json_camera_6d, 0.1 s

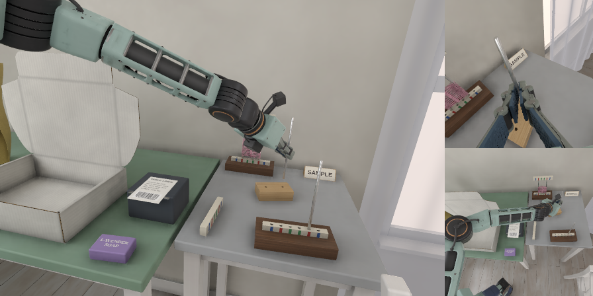R 177 12 720, 59 37 72, 66 29 -69, 4. Camera 389, 5 -94 -34
{"arm": {"position": [0.177, 0.012, 0.720], "rotation": [0.465, -0.882, 0.077, 0.660, 0.287, -0.694], "gripper": 0.004}}

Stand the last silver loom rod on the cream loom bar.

{"arm": {"position": [0.169, 0.015, 0.684], "rotation": [0.459, -0.885, 0.081, 0.670, 0.285, -0.686], "gripper": 0.000}}
